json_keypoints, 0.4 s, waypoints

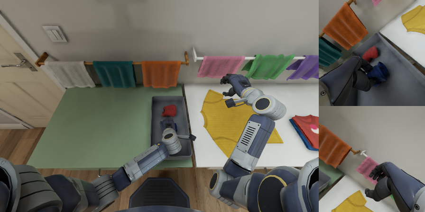R 537 -313 1092, 50 5 -86, 86 9 50, 37, tips 15 21 124, 21 73 125, 4 73 125, -13 73 122, -28 76 109. L 435 -60 841, 17 0 -99, -98 -4 -17, 11, tips 16 -38 122, 21 -64 125, 4 -64 124, -12 -60 122, -27 -62 109. Base. Head 0 55. Camera 105 -1 1559, 57 0 -82, 0 -100 0
{"right": {"points": [476.4, -319.5, 1196.1, 512.1, -315.6, 1078.2, 561.0, -310.8, 1106.8], "thumb": [14.8, 20.9, 124.4], "index": [21.2, 72.9, 125.2], "middle": [3.9, 72.6, 125.1], "ring": [-12.6, 73.1, 121.7], "little": [-27.7, 75.6, 109.3]}, "left": {"points": [414.5, -61.0, 959.1, 419.4, -61.1, 838.2, 449.9, -59.8, 843.4], "thumb": [16.3, -38.0, 122.5], "index": [20.6, -63.9, 125.0], "middle": [4.2, -63.8, 124.3], "ring": [-12.4, -59.6, 121.7], "little": [-27.3, -61.6, 109.1]}, "base": [0.0, 0.0, 0.000], "head": [0.000, 0.961]}

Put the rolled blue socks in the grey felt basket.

{"right": {"points": [476.3, -319.5, 1196.2, 511.9, -315.6, 1078.2, 561.0, -310.7, 1107.0], "thumb": [14.9, 20.8, 124.4], "index": [21.1, 72.2, 125.1], "middle": [4.0, 72.6, 125.1], "ring": [-12.6, 73.2, 121.7], "little": [-27.6, 75.0, 109.3]}, "left": {"points": [420.9, -61.8, 959.0, 427.5, -61.6, 838.8, 447.3, -60.7, 841.6], "thumb": [17.3, -50.4, 118.1], "index": [20.2, -55.4, 122.1], "middle": [4.2, -59.7, 123.3], "ring": [-12.4, -59.4, 121.7], "little": [-27.0, -61.4, 109.1]}, "base": [0.0, 0.1, 0.000]}
